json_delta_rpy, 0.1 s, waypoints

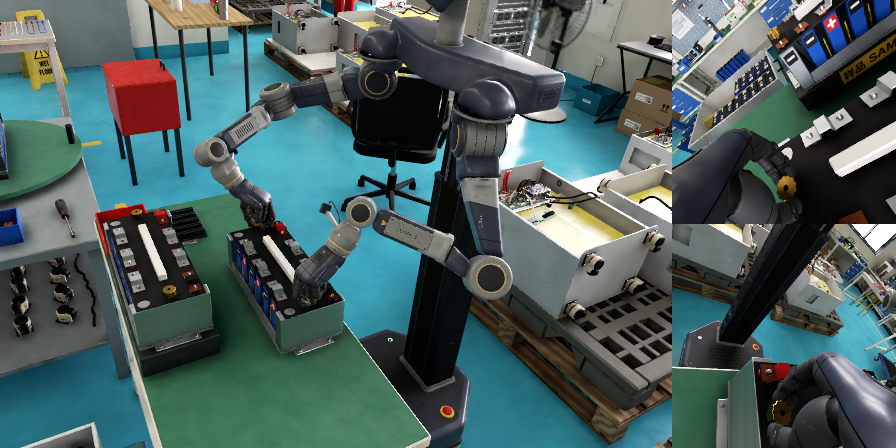R 454 -168 137, 1 2 -100, -83 55 0, 19, tips 14 29 124, 24 63 125, 6 63 124, -9 40 60, -21 39 54. L 449 169 136, -1 0 -100, -99 -11 1, 19, tips 16 -29 124, 24 -64 125, 6 -63 125, -10 -40 60, -21 -39 54. Base. Camera 869 1011 962, -41 -73 -55, -89 46 6

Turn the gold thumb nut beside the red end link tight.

{"right": {"position": {"x": -0.5, "y": 0.3, "z": 0.2}, "rotation": {"roll": 0.0, "pitch": 1.1, "yaw": -45.6}, "grip": 0.05, "thumb": {"thumb_x": 2.7, "thumb_y": 14.9, "thumb_z": -4.5}, "index": {"index_x": -0.8, "index_y": -6.4, "index_z": -2.0}, "middle": {"middle_x": 0.1, "middle_y": -5.4, "middle_z": -2.0}, "ring": {"ring_x": -0.5, "ring_y": 1.4, "ring_z": -3.2}, "little": {"little_x": 0.0, "little_y": 1.0, "little_z": -2.0}}, "left": {"position": {"x": -0.2, "y": 0.6, "z": 0.1}, "rotation": {"roll": -0.3, "pitch": 0.3, "yaw": -45.4}, "grip": 0.05, "thumb": {"thumb_x": 0.1, "thumb_y": -14.5, "thumb_z": -4.1}, "index": {"index_x": -0.9, "index_y": 7.4, "index_z": -2.1}, "middle": {"middle_x": 0.2, "middle_y": 7.5, "middle_z": -2.5}, "ring": {"ring_x": -0.1, "ring_y": -0.6, "ring_z": -1.8}, "little": {"little_x": 0.0, "little_y": -1.0, "little_z": -2.0}}, "base": {"forward": 0.0, "left": -0.2, "turn_left": -0.1}}
